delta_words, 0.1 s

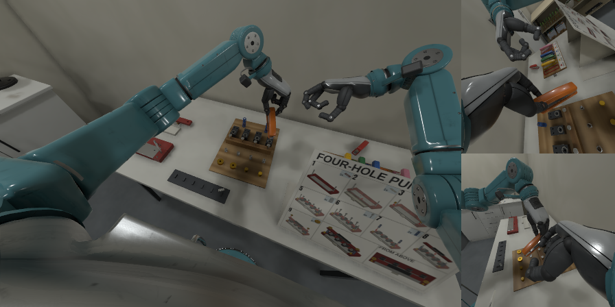R 231 285 351, -59 71 -39, -56 0 83, 19, tips 17 23 106, 17 71 108, 6 44 74. L 141 336 426, 0 100 0, -100 0 2, 3, tips 15 -35 124, 15 -62 125, 7 -44 63. Base. Camera 586, 0 80 60, 100 0 0

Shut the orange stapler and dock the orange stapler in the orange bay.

R left 1 away 1 tipaway 0 close 1t501500500i500500499m500500499 L left 1 away 1 tipaway 0 close 3t502484494i503517494m500500500 B483490472
